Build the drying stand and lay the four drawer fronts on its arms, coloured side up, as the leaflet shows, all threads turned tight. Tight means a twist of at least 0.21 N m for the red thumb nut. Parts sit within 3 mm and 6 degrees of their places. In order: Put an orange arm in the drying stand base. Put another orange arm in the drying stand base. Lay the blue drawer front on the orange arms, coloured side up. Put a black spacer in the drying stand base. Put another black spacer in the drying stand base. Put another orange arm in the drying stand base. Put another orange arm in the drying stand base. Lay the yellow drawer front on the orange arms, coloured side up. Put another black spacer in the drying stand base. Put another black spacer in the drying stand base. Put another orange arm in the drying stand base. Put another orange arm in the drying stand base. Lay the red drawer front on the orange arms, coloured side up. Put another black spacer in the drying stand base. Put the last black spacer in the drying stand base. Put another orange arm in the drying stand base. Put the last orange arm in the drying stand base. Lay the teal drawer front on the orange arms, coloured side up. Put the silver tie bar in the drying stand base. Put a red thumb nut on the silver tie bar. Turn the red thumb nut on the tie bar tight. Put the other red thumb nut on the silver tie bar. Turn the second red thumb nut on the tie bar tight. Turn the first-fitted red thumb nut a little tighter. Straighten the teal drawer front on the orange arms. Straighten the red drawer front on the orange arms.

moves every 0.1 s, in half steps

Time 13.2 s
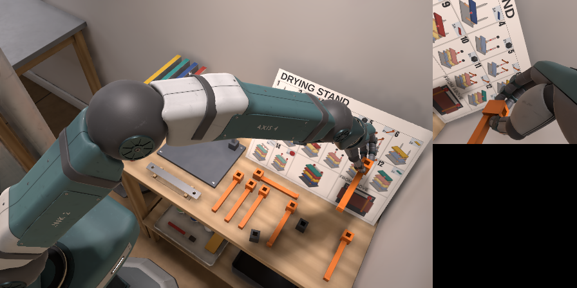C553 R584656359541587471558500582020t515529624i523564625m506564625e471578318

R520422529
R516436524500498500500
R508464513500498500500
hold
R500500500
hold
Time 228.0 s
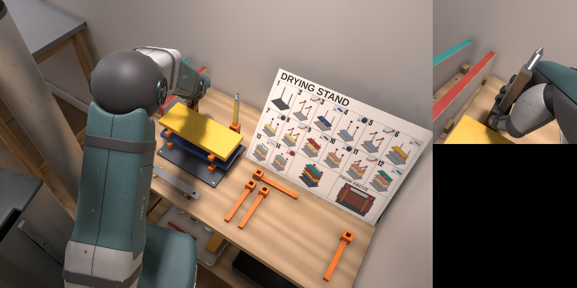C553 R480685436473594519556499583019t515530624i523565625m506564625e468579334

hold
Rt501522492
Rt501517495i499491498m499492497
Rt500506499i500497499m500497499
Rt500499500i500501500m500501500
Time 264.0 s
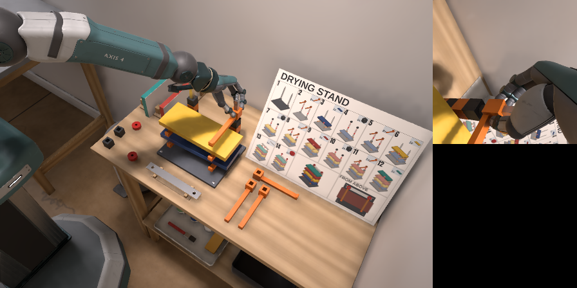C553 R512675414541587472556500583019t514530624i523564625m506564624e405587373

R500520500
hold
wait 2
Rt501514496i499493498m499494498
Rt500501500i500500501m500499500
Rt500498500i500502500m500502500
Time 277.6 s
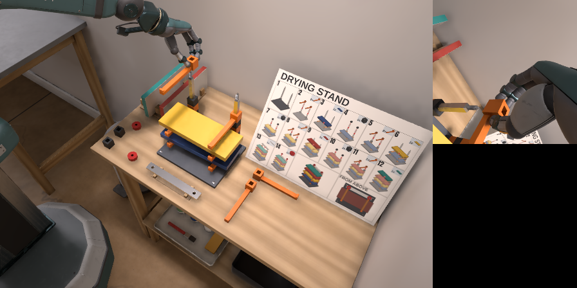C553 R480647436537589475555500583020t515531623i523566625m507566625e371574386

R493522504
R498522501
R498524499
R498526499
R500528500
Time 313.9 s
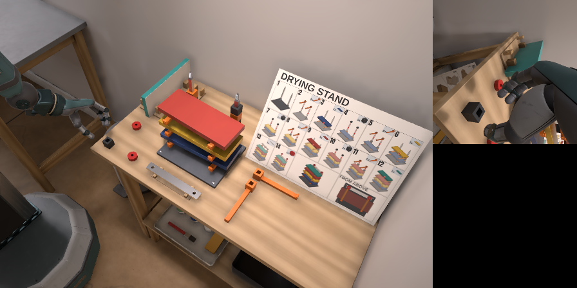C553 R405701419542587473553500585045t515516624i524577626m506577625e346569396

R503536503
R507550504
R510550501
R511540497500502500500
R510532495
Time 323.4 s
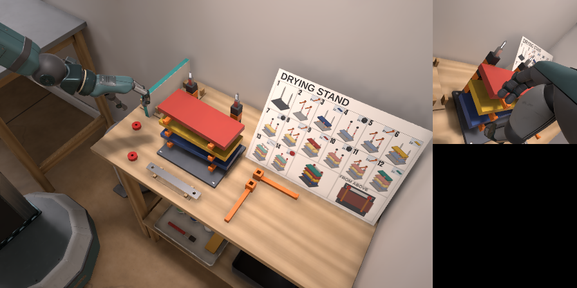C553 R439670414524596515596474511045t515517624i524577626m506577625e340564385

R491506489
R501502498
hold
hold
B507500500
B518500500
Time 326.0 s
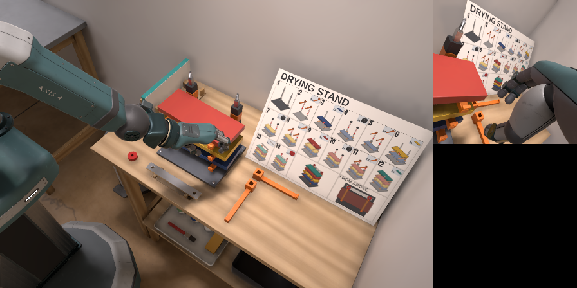C553 R494670376524596516596475510045t515517624i524577626m506577625e395563346

R523544486522522503500
R535564479535532502500
R540574477539536501500
R542580473543538503500
R544582473543538503500
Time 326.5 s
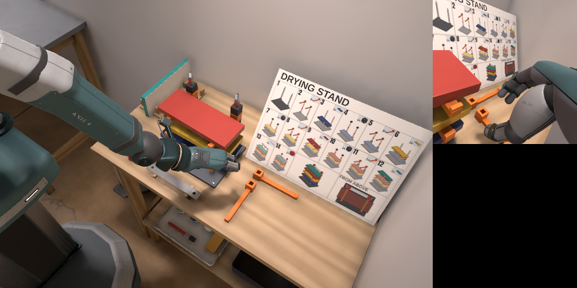C553 R502686372528589536595479477045t515517624i524577626m506577625e410574347

R542582473544538501500
R539580474544536501500
R535572475540532499500
R532562478534526500500
R524548482525520499500
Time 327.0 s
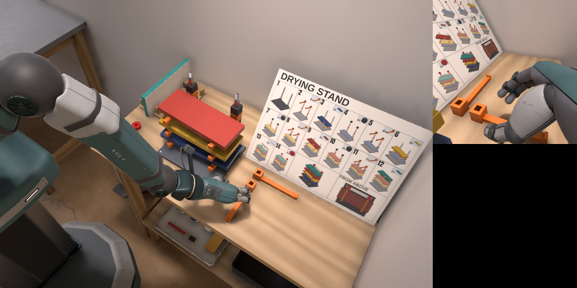C553 R512703367540574554584493447045t515517624i524577626m506577625e426592346

R519536487519516499500
R509520490511508499500
hold
hold
R501498498500500500500
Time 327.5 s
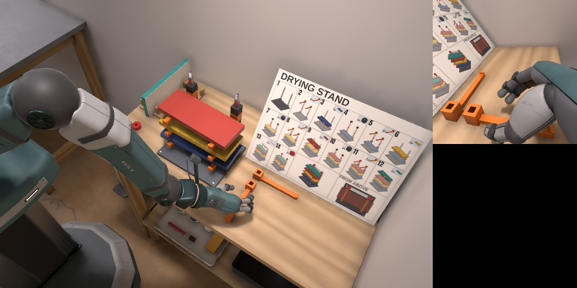C553 R515709366545567559579500439045t515517624i524577626m506577625e429597346

R504500501
R516504517500498500500
R530508532500496500500
R535514538500494500500
R529516534
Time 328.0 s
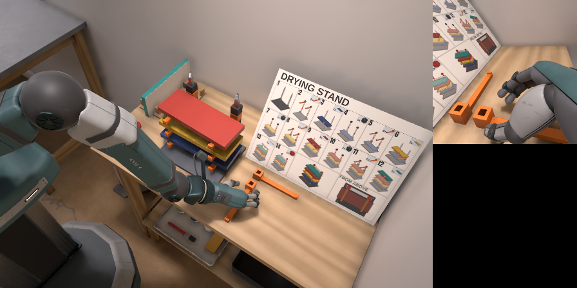C553 R520711371544567560581500441045t515517624i524577626m506577625e431601348

R521518527500496500500
R513516519
R511514514500498500500
R507512511
hold
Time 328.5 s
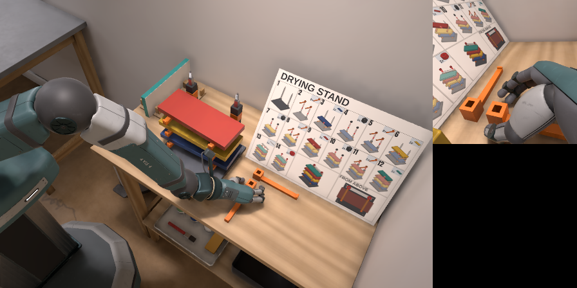C553 R524715376542567561582500443045t515517624i524577626m506577625e433606351

hold
hold
R500500500
Rt500507500i500494500m500495500
Rt500513500i500488500m500489500
Rt500512500i500487500m500489500
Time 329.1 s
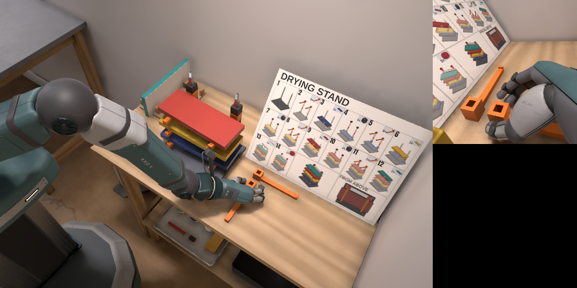C553 R524715376542567561582500443033t515523624i524571626m506572625e433606351

Ri500495500m500492500
Rt501507498i499496499m500497499
Rt502518494i498491497m500493497
Rt503529488i498485494m499488494
Rt503528488i498484494m499487494
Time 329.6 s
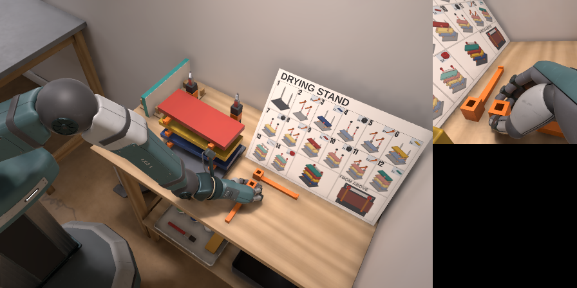C553 R524715376542567561582500443019t515531624i524565625m506565625e433606351

R500498500t503529488i498483494m499486494
R500490500
R500480500
R500470500
R500464500
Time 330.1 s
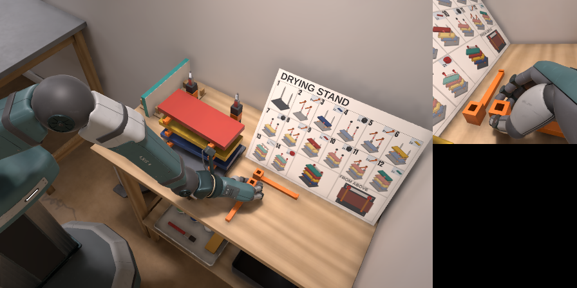C553 R524712376542567561582500443019t515531624i524565625m506565624e432604350

R504452501t503527489i498484495
R510438503
R525422506
R541410510
R549402511t503526490i497485495m499487495
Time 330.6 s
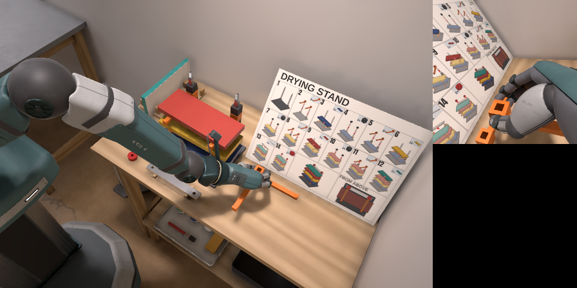C553 R528697377542567561582500443019t515531624i525564625m506565624e427594350

R553400512
R553398512m500488495
R555398512500498500500t503525490m500488495
R553398512
R553398512
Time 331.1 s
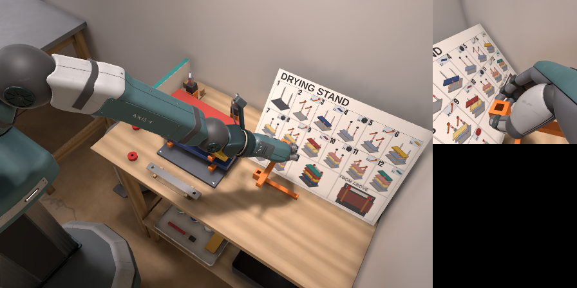C553 R543669381542567561583500444019t515531624i524564625m507565625e423588349

R552402509
R550408509
R541422508
R531438507501500498500
R518464503
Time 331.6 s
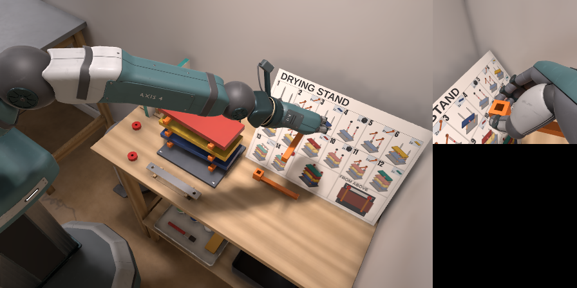C553 R554647383541567562583500444019t515531624i524564625m507565625e424589350

hold
hold
hold
B499500500
B493500500
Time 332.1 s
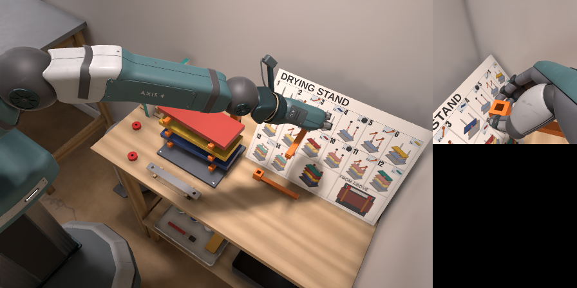C553 R555645383542567562583500444019t515531624i524564625m507565625e424590350

B481500500
B466500500
B454500500
B444500500
B439500500
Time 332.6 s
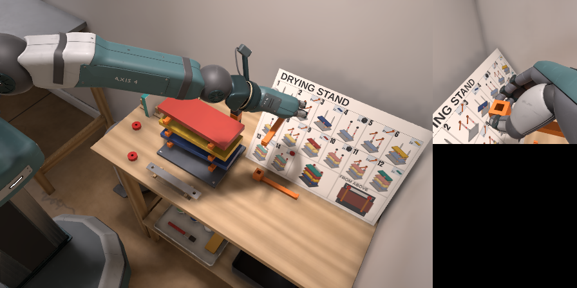C553 R540645394542567562583500444019t515531624i524564625m507565625e409590360

B436500500
B436500500
B440500500
B448500500
B459500500
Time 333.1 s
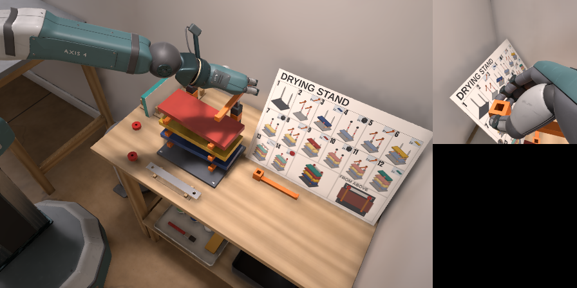C553 R514645412542567562583500444019t515531624i524564625m507565625e384590378

B471500500
B485500500
hold
hold
hold
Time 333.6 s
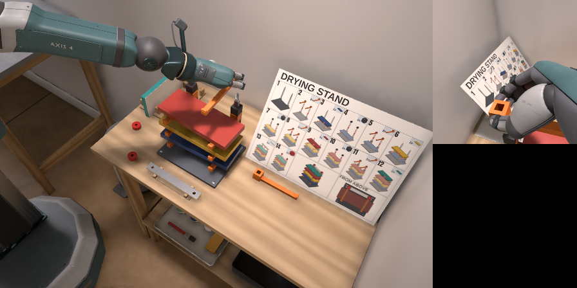C553 R508645416542567562583500444019t515531624i524564625m507565625e377590382

hold
hold
hold
R511508491498500499500
R522516484
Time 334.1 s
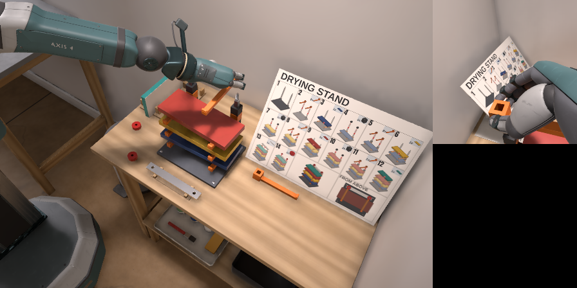C553 R508645416542567562583500444019t515531624i524564625m507565625e378590382

R522524484498502499500
R511524491
R503522497
R501522498t502524491i498486495
R500526500
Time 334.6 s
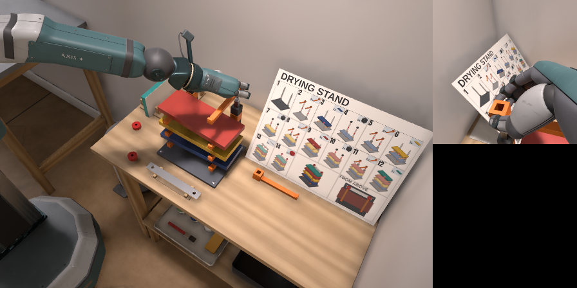C553 R512652413543567560582499443019t515531624i524564625m507565625e381595382

R500528500
R498530499
R498532499
R500532500
R500530500
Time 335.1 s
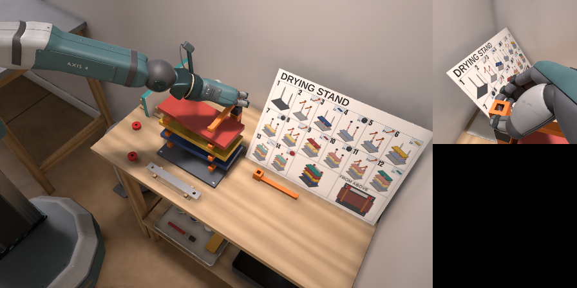C553 R512659413543567561582499443019t515531624i523564625m507565625e382598382

R500526500
R498520499
R498512499
hold
hold
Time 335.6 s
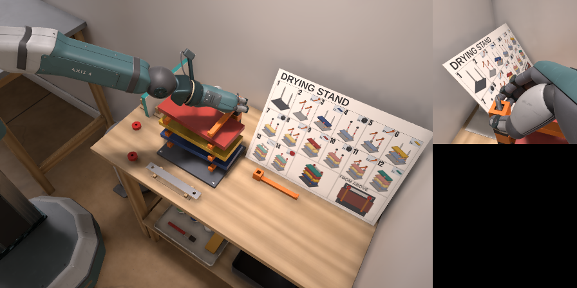C553 R512664413543567561582499443019t515530624i524565625m506565625e383600382

Rt502519494i499489497m499490496
Rt500507498i500496499m500497499
Rt500499500i500501500m500501500
Rt500497500i499503500m500503500
Rt500495500i499505500m500505500
Rt500490500i500509500m500509500
Ri500506500m500506500
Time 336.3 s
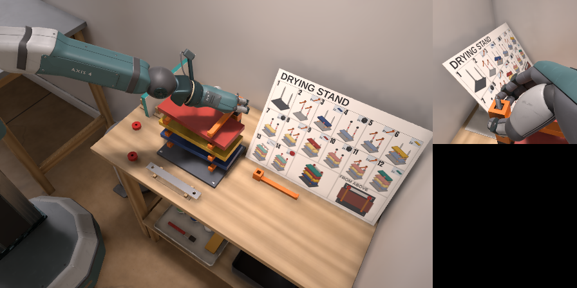C553 R512664413543567561582499443032t515524624i523571625m507571625e383600382

Rt500495500
R501498498
R495490490
R487480481500502500500
R478470477
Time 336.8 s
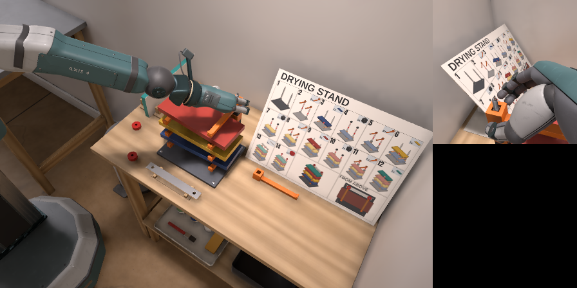C553 R511663412543567560582499443040t515519624i523574625m507574625e382597382

R471466477498500501500
R453470490489494501500
R431476506482486503500
R411482525474478503500
R401486539470472503500
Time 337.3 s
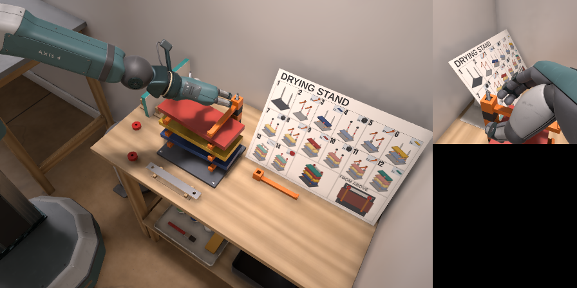C553 R499656410539573556585495448040t515519624i523574625m507574625e372583380

R394492545467468505500
R394492547467466505500
R393492549468466503500
R393492549470464503500
R396492548470464503500
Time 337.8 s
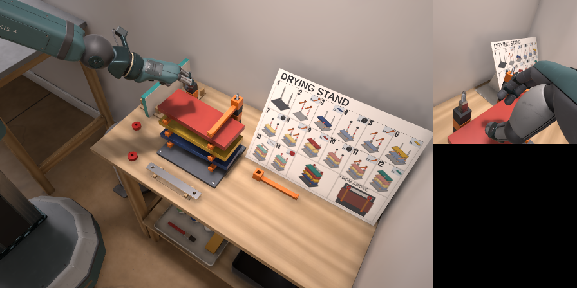C553 R469654421522588541597485480040t515519624i523574625m507574625e356568382

R403492546472464502500
R416494542477468501500
R433496534480474502500
R460498521489484501500
R484498510496494501500
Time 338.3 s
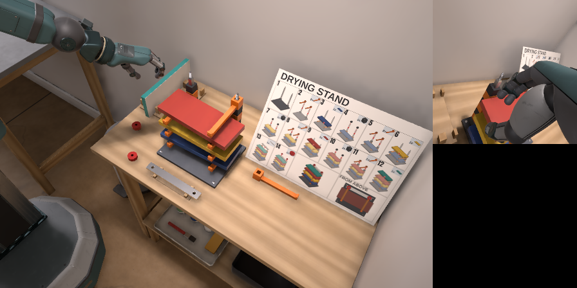C553 R450653428514595528598484506040t515519624i523574625m507574625e344562383

hold
hold
hold
hold
B502500500
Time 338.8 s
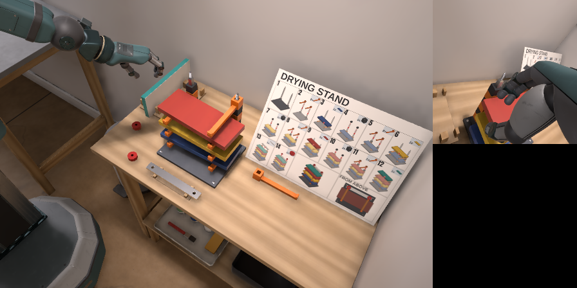C553 R449653429513595527599484507040t515519624i523574625m507574625e344562383

B507500500
B515500500
B524500500
B533500500
B540500500
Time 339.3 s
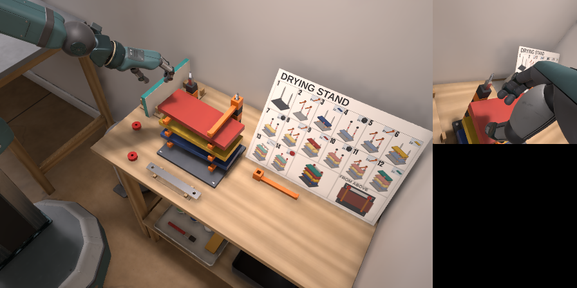C553 R458653423513595527599484507040t515519624i523574625m507574625e352562378

B547500500
B553500500
B559500500
B564500500
B568500500
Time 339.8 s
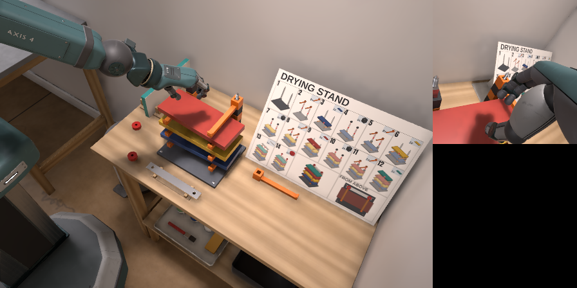C553 R483653406513595527599484507040t515519624i523574625m507574625e375562362

B571500500
B573500500
B574500500
B575500500
B575500500
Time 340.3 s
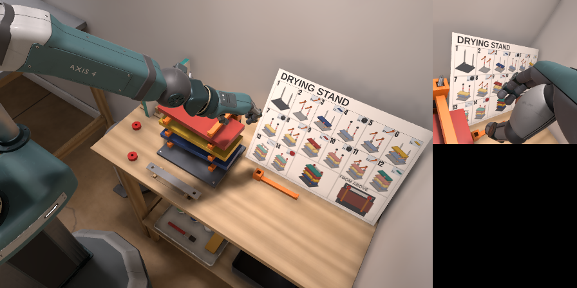C553 R514653384513595527599485507040t515519624i523574625m507574625e406562340

B572500500
B570500500
B566500500
B562500500
B556500500
